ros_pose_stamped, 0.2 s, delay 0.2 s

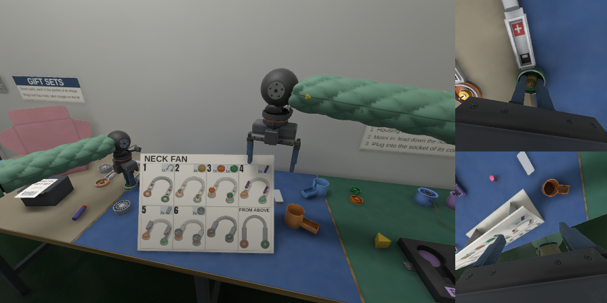R 632 111 266, 0 0 -100, 0 -100 0, 110. L 630 721 21, 0 0 -100, -17 -98 0, 20. Base. Camera 146 42 550, 82 34 -46, 38 -92 0
right_pose: {position: {x: 0.6322, y: 0.1107, z: 0.2663}, orientation: {x: 1.000, y: 0.000, z: -0.001, w: 0.001}}
right_gripper: {position: 0.1100}
left_pose: {position: {x: 0.6301, y: 0.7215, z: 0.0209}, orientation: {x: 0.996, y: -0.087, z: 0.000, w: 0.001}}
left_gripper: {position: 0.0203}
base: {forward: 0.0000, left: 0.0000, turn_left: 0.000}

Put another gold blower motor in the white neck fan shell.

right_pose: {position: {x: 0.6320, y: 0.1105, z: 0.2663}, orientation: {x: 1.000, y: 0.000, z: -0.001, w: 0.001}}
left_pose: {position: {x: 0.6300, y: 0.7215, z: 0.0200}, orientation: {x: 0.996, y: -0.087, z: 0.003, w: 0.000}}
left_gripper: {position: 0.0353}
